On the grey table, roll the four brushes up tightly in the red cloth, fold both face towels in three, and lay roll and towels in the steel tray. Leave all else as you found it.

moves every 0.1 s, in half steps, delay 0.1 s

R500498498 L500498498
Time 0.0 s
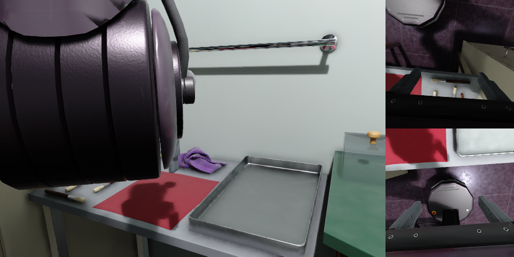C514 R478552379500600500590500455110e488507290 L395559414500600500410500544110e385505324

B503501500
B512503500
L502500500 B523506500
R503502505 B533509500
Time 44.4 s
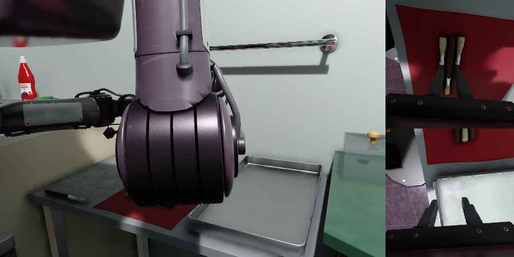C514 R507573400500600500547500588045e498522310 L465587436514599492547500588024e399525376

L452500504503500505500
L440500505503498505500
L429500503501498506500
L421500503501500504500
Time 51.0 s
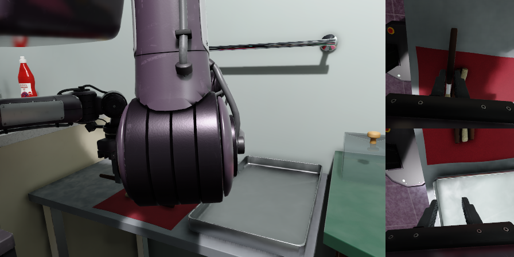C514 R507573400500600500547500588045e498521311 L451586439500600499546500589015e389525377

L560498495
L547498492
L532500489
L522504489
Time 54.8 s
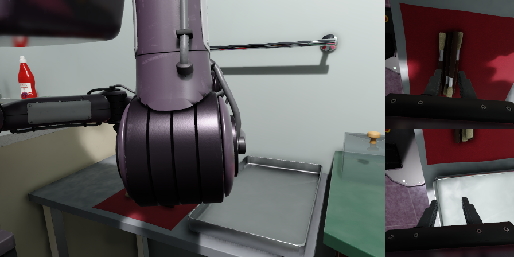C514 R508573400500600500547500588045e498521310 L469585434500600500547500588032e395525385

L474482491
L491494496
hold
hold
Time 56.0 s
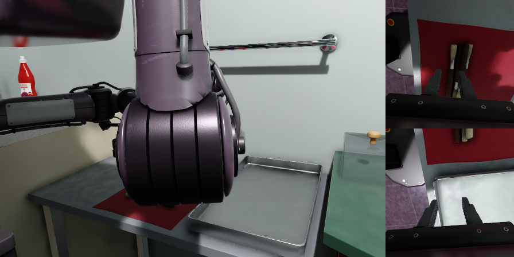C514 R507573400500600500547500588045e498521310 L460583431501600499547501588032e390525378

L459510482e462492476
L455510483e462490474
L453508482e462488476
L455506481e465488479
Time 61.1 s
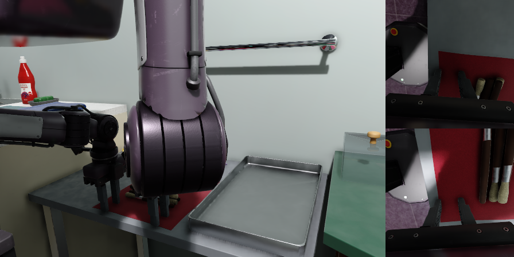C514 R478598406500600500546500589031e496524320 L443598425500600501547500588032e378521366

R500502500 L500504498
hold
R500504498500500500496 L500504498500502500496
hold
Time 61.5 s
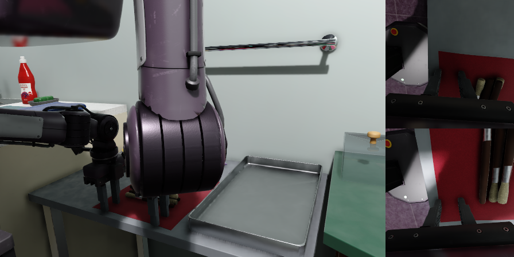C514 R478598406500600500546500589031e496524321 L443598425500600500547500588032e378521366

hold
R500502498
hold
hold
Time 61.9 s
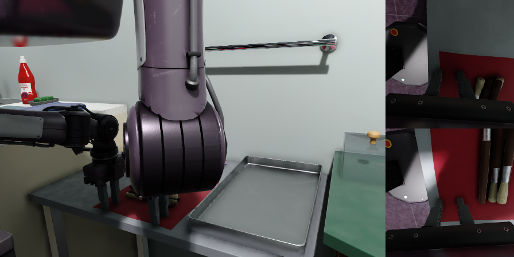C514 R478598406500600500546500589028e496524321 L443598425500600500548500588028e378521366

R502504498500500500496 L500502498502500500496
hold
L498504498
hold
R500502498
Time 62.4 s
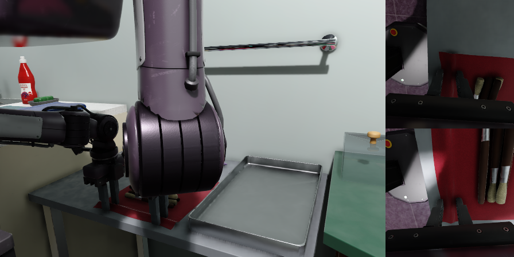C514 R478598406500600500546500589024e496524321 L443598425500600501548499588024e378521366

hold
R502504498
hold
L500504498500498500500
hold
L500504498500500500500
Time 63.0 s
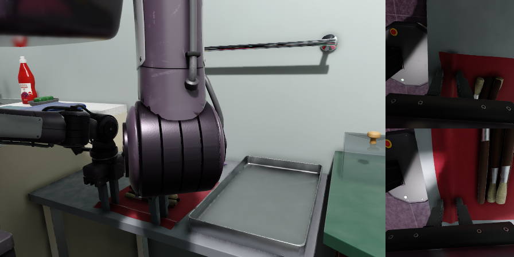C514 R478598406500600500546500589024e496524321 L443598425500600501547499588024e378521366

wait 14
L498506498
hold
L500504498
hold
hold
hold
hold
hold
hold
hold
hold
hold
hold
hold
hold
hold
L498506498
hold
L498504498
hold
hold
hold
hold
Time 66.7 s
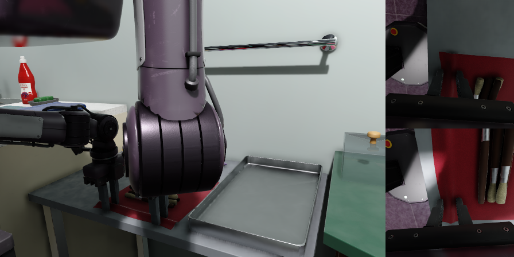C514 R478598406500600500546500589024e496524321 L443598425500600500547500588024e378521366

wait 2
R500504498500500498496 L498506498500500500496
hold
L498504498
hold
L498504500500500500497
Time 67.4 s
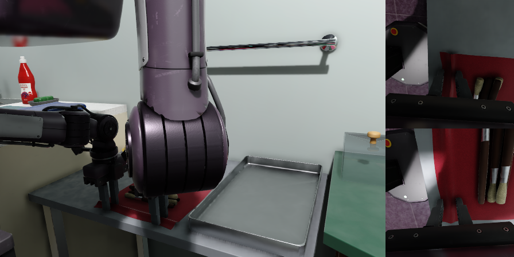C514 R478598406500600500546500589024e496524321 L443598425500600500547500588020e379521366

hold
R502502498502500500496 L498506498502500500497
hold
R500504498 L498504498
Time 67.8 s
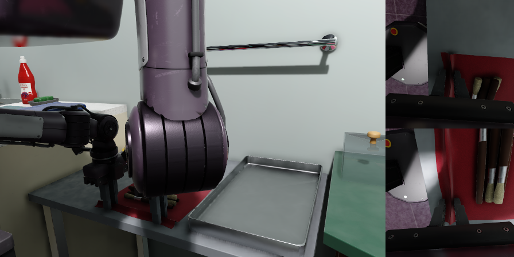C514 R478598406500600500546500589016e496524321 L443598425501600500547499588015e378521366

hold
hold
hold
L498506498
hold
hold
L498504498
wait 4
L498506498
hold
hold
L498504498
R500506498
hold
R500504498
L498506498
hold
hold
L498504498
hold
hold
hold
L498506498
hold
hold
L498504498
hold
hold
hold
L498506498
hold
hold
L498504498
hold
hold
hold
L498506498
hold
hold
L498504498
hold
hold
hold
L498506498
R500504498500500500496 L498506498500500502497
hold
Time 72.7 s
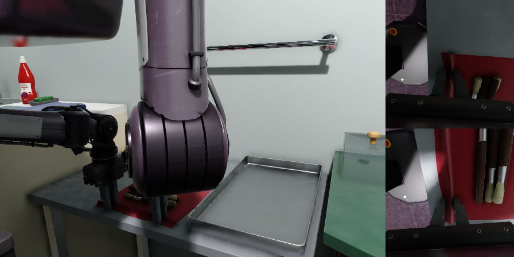C514 R478598406500600500546500589016e496524321 L443598425501600501548499588015e378521366

R500504498500500500496 L498504498
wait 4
L498506498
hold
hold
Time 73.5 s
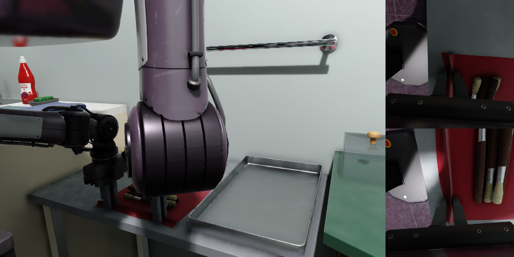C514 R478598406500600500546500589012e496524321 L443598425500600501548499588012e378521366

hold
L498504498
hold
R500506498
hold
R500504498 L498506498
hold
hold
L498504498
hold
hold
L498506498
hold
hold
L498504498
hold
hold
L498506498
hold
hold
L498504498
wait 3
L498506498
hold
hold
L498504498
hold
hold
L498506498
hold
hold
L498504498
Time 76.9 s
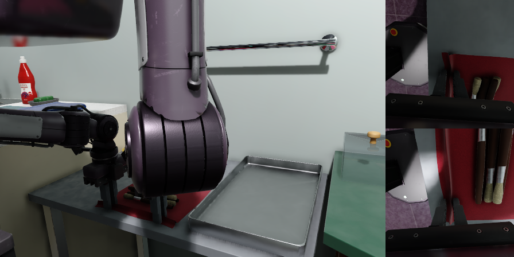C514 R478598406500600500546500589012e496524321 L443598425500600501548499588012e378521366

hold
hold
L498506498
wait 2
L498504498
R500504498500500500497 L498504498500498500497
R500504498500500500505 L498504498500498500497
L498506498500500500500
hold
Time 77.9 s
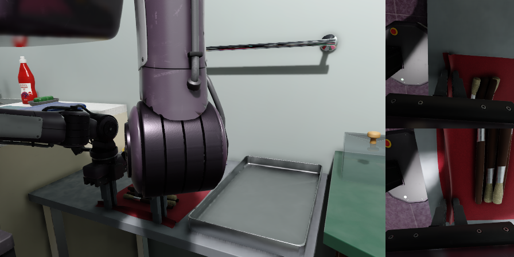C514 R478598406500600500546500589009e496524321 L443598425500600501547499588008e378521366

hold
L498504500
R500504498500500500497 L498504498500500500497
hold
L498506498500500500497
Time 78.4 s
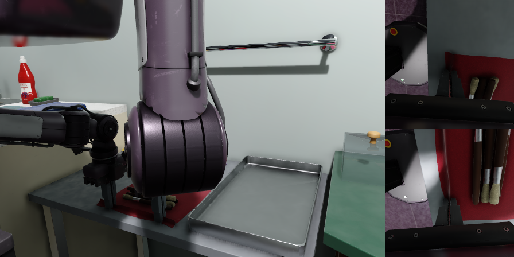C514 R478598406500600500546500589002e496524321 L443598425500600501547499588002e378521366

hold
R500504498500500500497
L498504498500500502505
hold
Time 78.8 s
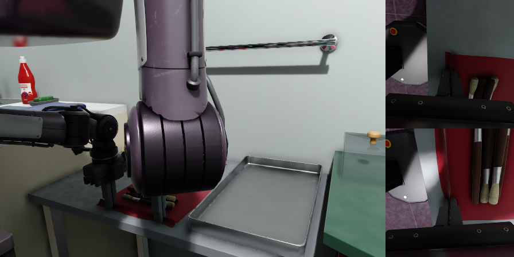C514 R478598406500600500546500589002e496524321 L443598425501600501547499588002e378521366

R500506498500500500505 L497504497500500500500
hold
R501504496 L498506498
hold
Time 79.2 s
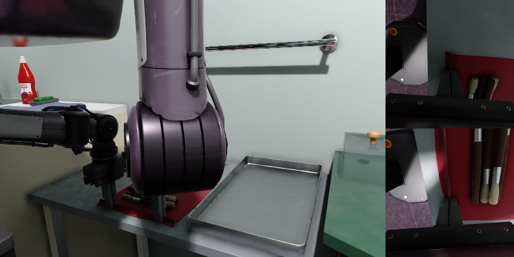C514 R478598406500600500546500589002e496524321 L443598425500600501547499588002e378521366

hold
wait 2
R500496498 L498498498498500500500
R500490498498500500500 L498492498497500503500
R502484500496502501500 L500486498
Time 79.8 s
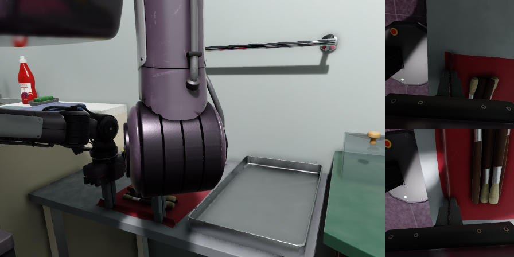C514 R478598406500600500546500589002e496524321 L443598425500600500547500588002e378521366

R502484500 L500484500498500502500
R500484502498500500500 L500484500496498501500
R500484502497500503500 L500484502496498501500
R503482505495500503500 L503484503495500503500
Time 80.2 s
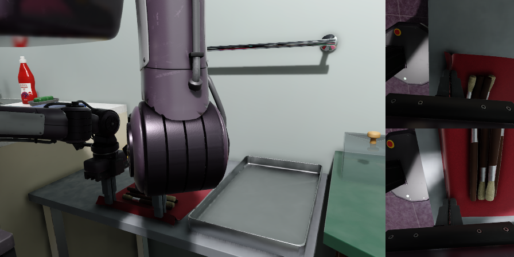C514 R478594407499600498547502588002e496524321 L443594426499600498547503588002e379522367

R504482507493500504500 L503482505493500506500
R506482511493500504500 L504482509493500506500
R507482513493500504500 L507482513493500504500
R507484513493500504500 L507486515491500504500
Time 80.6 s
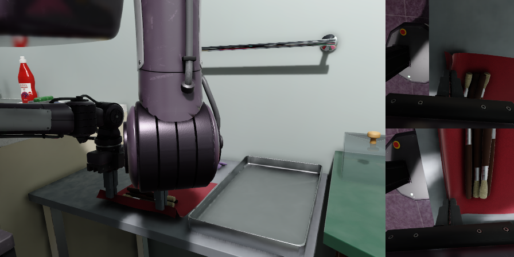C514 R479590409496600493547508588002e494525325 L444591427496600493546508588002e381523370

R509488514493500504500 L507488515491500504500
R509492514493500504500 L508490517493500504500
R507496513493500504500 L507494515495500503500
R507496515493500504500 L507496515495500505500
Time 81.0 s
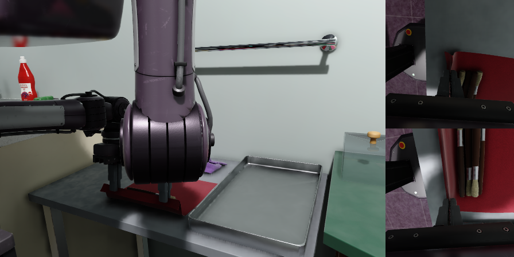C514 R481588412493599487547515587002e492525330 L445588431493599486546515587002e387524374

R507496515493500504500 L507496515493500506500
R510496516493500504500 L508498517493500504500
R510498516495500503500 L508498517493500504500
R510498516495500503500 L510498516495500503500
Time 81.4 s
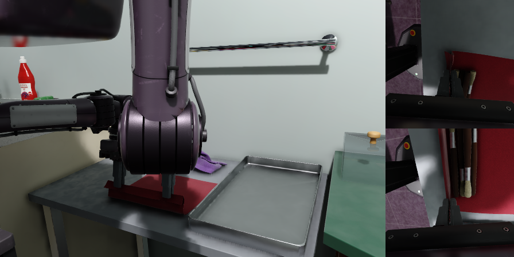C514 R482587415491598482546520586002e491525337 L447588434490598482546521587002e392525379

R509498514493500504500 L507498515495500503500
L504498507
hold
R500500498 L500498498
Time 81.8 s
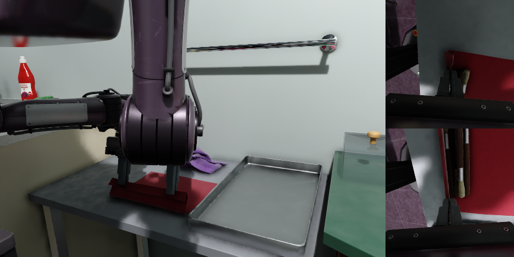C514 R484587419488597477545526585002e490525342 L449587438488597477545526585002e396525383

hold
R500498500
R500492500502500500500 L500492500502500500500
R500486500504500499500 L500486502503500497500
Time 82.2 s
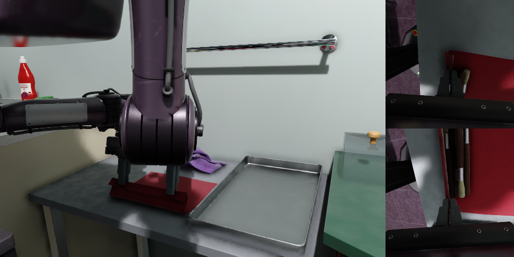C514 R484587419488597477545526585002e490525342 L449587438488597477545526585002e396525383

R502486500503500497500 L502484502503500497500
R502488502503500497500 L502486502504500499500
R503490505504500499500 L503488503504500499500
R503492505506500499500 L503492505503500497500
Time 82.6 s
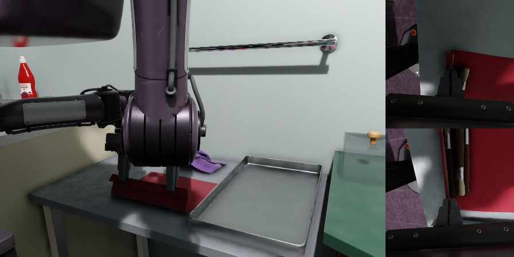C514 R485584420490597480546523586002e491525341 L449584439489597480545523586002e395525382

R504494507 L503496505503500497500
R503498505503500497500 L504498507
R504498509 L504498509504500499500
R506498511502500500500 L506498511
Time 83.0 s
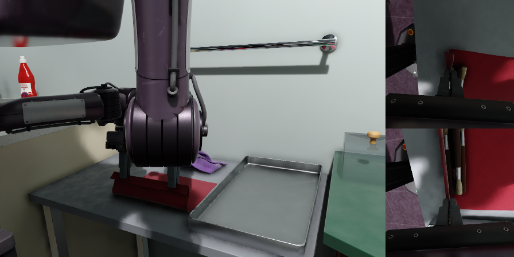C514 R486583421491598483546520587002e491525341 L450583440491598482546520587002e395525383

R507498513502500500500 L506498511503500497500
R506498511503500497500 L506498511
R503498505 L504498507
hold
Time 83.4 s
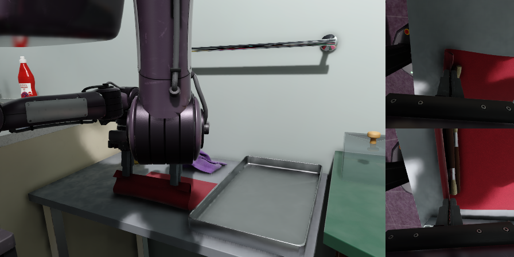C514 R487583424492598484546518587002e492525343 L451583443492598484546518587002e396525384

hold
hold
R503504505 L503504503
R507510513500500502500 L506510511502502500500
